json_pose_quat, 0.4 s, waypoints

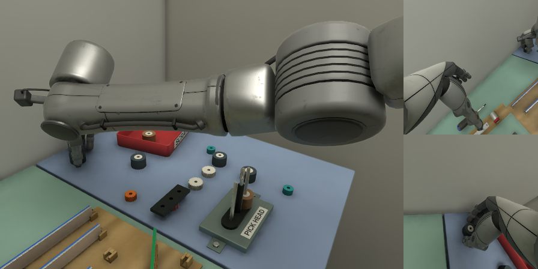R 844 -160 870, 5 9 -99, 89 -46 0, 38, tips 14 24 134, 25 77 135, 6 78 136, -11 78 131. L 649 185 1101, 0 0 -100, -100 0 0, 104, tips 9 10 133, 25 -112 135, 6 -113 135, -11 -113 131. Base. Camera 302 77 1220, 58 -67 -48, -74 -67 5
{"right": {"position": [0.844, -0.160, 0.870], "rotation": [0.025, -0.854, -0.517, -0.044], "gripper": 0.038, "thumb": [0.014, 0.024, 0.134], "index": [0.025, 0.077, 0.135], "middle": [0.006, 0.078, 0.136], "ring": [-0.011, 0.078, 0.131]}, "left": {"position": [0.649, 0.185, 1.101], "rotation": [0.001, 0.707, -0.707, -0.001], "gripper": 0.104, "thumb": [0.009, 0.010, 0.133], "index": [0.025, -0.112, 0.135], "middle": [0.006, -0.113, 0.135], "ring": [-0.011, -0.113, 0.131]}, "base": [0.000, 0.000, 0.000]}

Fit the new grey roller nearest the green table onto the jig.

{"right": {"position": [0.843, -0.162, 0.870]}, "left": {"position": [0.649, 0.184, 1.100]}}
